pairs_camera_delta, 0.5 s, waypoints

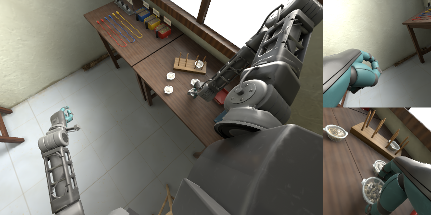R 230 -103 820, -1 36 93, 19 -92 36, 50, tips 16 12 125, 21 79 126, 4 75 125, -13 112 120. L -503 57 666, -12 6 99, 62 79 2, 0, tips 33 -78 95, 29 -110 122, 6 -40 64, -10 -38 59. Base. Camera 768, 0 -36 -93

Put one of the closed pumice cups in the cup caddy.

R: position x=-22 y=-109 z=-27 rotation rx=-0.1 ry=-11.3 rz=-30.1 grip=-3 thumb thumb_x=+0 thumb_y=+2 thumb_z=+0 index index_x=+0 index_y=-2 index_z=+0 middle middle_x=+0 middle_y=+0 middle_z=+0 ring ring_x=+0 ring_y=-1 ring_z=+0 | L: position x=+0 y=+0 z=+0 thumb thumb_x=-1 thumb_y=+0 thumb_z=+0 index index_x=+0 index_y=+0 index_z=+0 middle middle_x=+0 middle_y=+0 middle_z=+0 ring ring_x=+0 ring_y=+0 ring_z=+1 | base forward=+0 left=+0 turn_left=+0.0
